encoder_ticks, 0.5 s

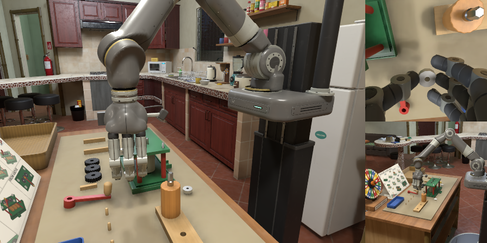R joints 12 43 31 98 -44 55 -57, 618 107 140, -1 -1 -100, 26 96 -1, 23, tips 0 -23 175, 30 16 177, 0 24 179, -30 14 177. Torso joints 853. Base. Camera 754 646 412, -46 -85 -26, -88 47 0
2189,2536,2403,3167,1553,2679,1396,23,0,-23,175,30,16,177,0,24,179,-30,14,177,853,0,0,2048

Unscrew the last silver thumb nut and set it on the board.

2152,2639,2350,3158,1526,2564,1471,8,0,-16,173,30,16,177,0,13,176,-30,13,177,854,0,0,2048
